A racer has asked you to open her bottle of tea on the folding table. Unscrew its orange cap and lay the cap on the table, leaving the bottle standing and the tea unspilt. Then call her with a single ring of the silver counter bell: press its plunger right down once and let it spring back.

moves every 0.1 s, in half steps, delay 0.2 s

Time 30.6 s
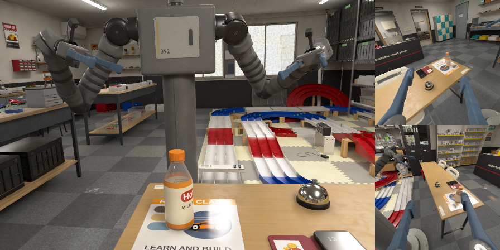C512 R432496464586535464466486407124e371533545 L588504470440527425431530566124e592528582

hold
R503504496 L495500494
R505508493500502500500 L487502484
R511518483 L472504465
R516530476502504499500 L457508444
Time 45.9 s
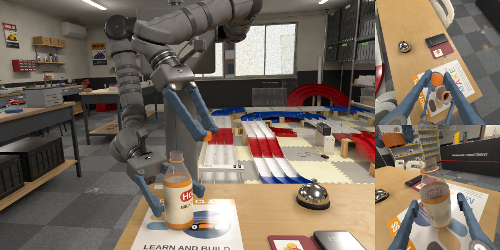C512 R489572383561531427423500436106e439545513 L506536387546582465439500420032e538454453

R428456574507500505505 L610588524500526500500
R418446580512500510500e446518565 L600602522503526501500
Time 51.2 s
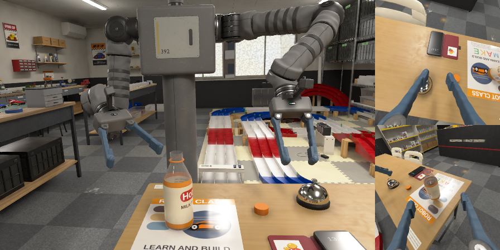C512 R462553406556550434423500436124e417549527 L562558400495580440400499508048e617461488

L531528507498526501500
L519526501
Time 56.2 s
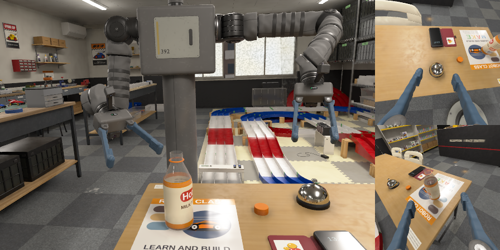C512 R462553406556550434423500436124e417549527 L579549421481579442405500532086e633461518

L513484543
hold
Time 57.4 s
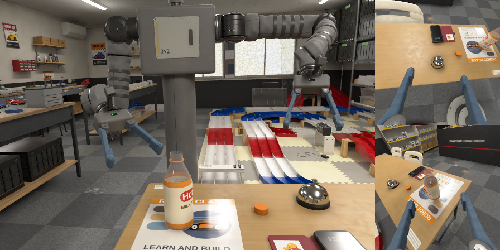C512 R462553406556550433423500436124e417549527 L582545431481579442405500532124e636461534

hold
hold
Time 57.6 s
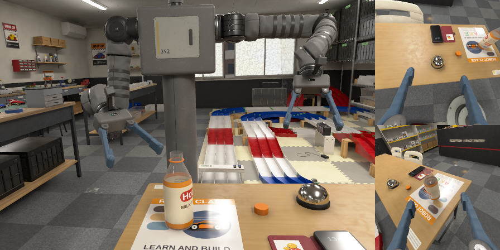C512 R462553406556550433423500436124e417549527 L582545431481579442405500532124e636461534

done
